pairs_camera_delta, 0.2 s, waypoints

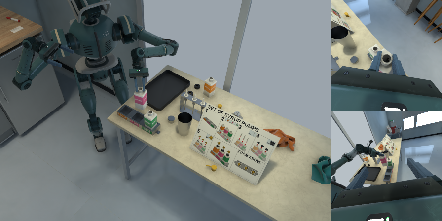R -542 -283 1572, 92 39 -3, -32 72 -62, 110. L -146 -120 1669, 8 100 -2, -99 8 -7, 29. Base. Camera 1420, 1 -67 -74

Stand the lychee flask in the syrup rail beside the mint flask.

R: position x=+0 y=+0 z=+0 | L: position x=-22 y=+33 z=+27 rotation rx=-0.3 ry=+4.7 rz=+5.7 grip=-6 | base forward=+0 left=+0 turn_left=+0.0
